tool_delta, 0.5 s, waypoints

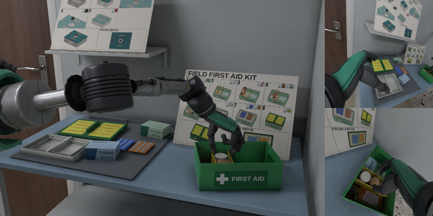R 181 418 919, 0 100 0, 100 0 0, 39, tips 14 20 125, 23 74 125, 6 74 125, -10 41 66, -21 39 59. L -569 217 1143, 80 55 -24, -33 7 -94, 96, tips 15 12 123, 21 -106 124, 4 -106 125, -13 -107 122, -28 -104 102. Base. Camera 507, 0 29 96, 100 1 0

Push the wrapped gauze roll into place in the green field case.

R510500500500501500482t501512500i500490500m500490500r500500500l500500500 L500499500 B500500500
